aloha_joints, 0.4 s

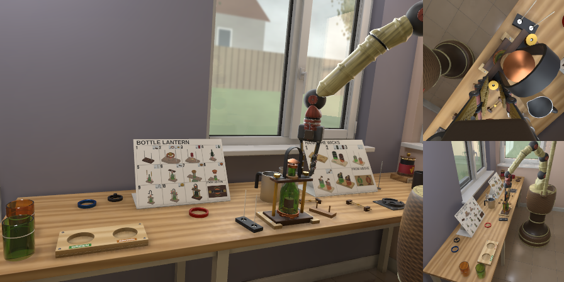R joints -41 6 33 98 0 42 -91, 418 342 204, 1 0 -100, 74 67 1, 25. Torso joints 201. Base. Camera -541 1095 486, 93 -33 -16, -33 -94 6
[-0.724, 0.111, 0.581, 1.706, -0.002, 0.731, -1.583, 0.19, 0.201, 0.000, 0.000, 0.000]

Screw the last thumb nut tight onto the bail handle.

[-0.720, 0.111, 0.581, 1.707, 0.004, 0.733, -0.696, 0.14, 0.201, 0.000, 0.000, 0.000]
